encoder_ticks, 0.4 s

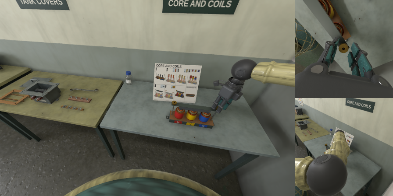R joints 130 58 48 119 -75 -74 -168, 635 -305 166, 1 1 -100, 63 -78 0, 38. Torso joints 479. Base. Camera 132 14 644, 72 13 -68, 18 -98 0
3530,2707,2591,3399,1195,1203,137,38,479,0,0,2048

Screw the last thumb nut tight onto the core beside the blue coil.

3550,2699,2565,3400,1203,1221,445,20,479,0,0,2048
